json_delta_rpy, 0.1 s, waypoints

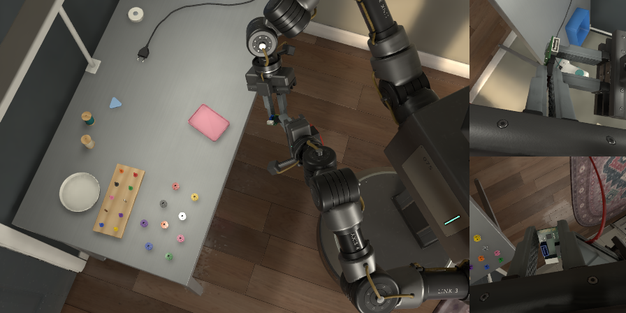R 389 -347 281, 5 57 -82, -66 64 40, 24. L 388 -312 298, -7 -82 -57, -6 -56 82, 5. Camera 691 89 1472, -12 -30 -95, -90 44 -2

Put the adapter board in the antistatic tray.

{"right": {"position": {"x": 0.9, "y": -1.1, "z": -0.2}, "rotation": {"roll": -0.3, "pitch": -0.1, "yaw": -0.2}, "grip": 0.00}, "left": {"position": {"x": 0.2, "y": -0.1, "z": 0.0}, "grip": 0.00}}
